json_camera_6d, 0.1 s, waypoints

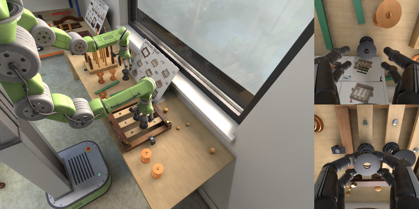R -74 82 975, -10 66 75, -55 -66 51, 23, tips 19 -19 146, 18 20 145, -18 20 145, -18 -18 145. L -242 -286 1281, -10 66 75, -55 -66 51, 69, tips 18 42 147, 18 -42 147, -18 -42 146, -18 42 146. Base. Camera 911, 9 -66 -75
{"right": {"position": [-0.074, 0.082, 0.975], "rotation": [-0.827, 0.364, -0.428, -0.554, -0.658, 0.511], "gripper": 0.023, "thumb": [0.019, -0.019, 0.146], "index": [0.018, 0.020, 0.145], "middle": [-0.018, 0.020, 0.145], "ring": [-0.018, -0.018, 0.145]}, "left": {"position": [-0.242, -0.286, 1.281], "rotation": [-0.832, 0.359, -0.423, -0.546, -0.665, 0.510], "gripper": 0.069, "thumb": [0.018, 0.042, 0.147], "index": [0.018, -0.042, 0.147], "middle": [-0.018, -0.042, 0.146], "ring": [-0.018, 0.042, 0.146]}, "base": [0.000, 0.000, 0.000]}

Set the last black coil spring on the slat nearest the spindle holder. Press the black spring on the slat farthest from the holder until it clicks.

{"right": {"position": [-0.074, 0.087, 0.982], "rotation": [-0.832, 0.362, -0.419, -0.546, -0.665, 0.510], "gripper": 0.008, "thumb": [0.017, 0.003, 0.136], "index": [0.021, -0.018, 0.124], "middle": [-0.015, -0.016, 0.124], "ring": [-0.016, 0.018, 0.125]}, "left": {"position": [-0.242, -0.286, 1.281], "rotation": [-0.832, 0.359, -0.423, -0.546, -0.664, 0.510], "gripper": 0.069, "thumb": [0.019, 0.042, 0.146], "index": [0.018, -0.043, 0.147], "middle": [-0.018, -0.042, 0.146], "ring": [-0.018, 0.041, 0.146]}, "base": [0.000, 0.000, 0.000]}
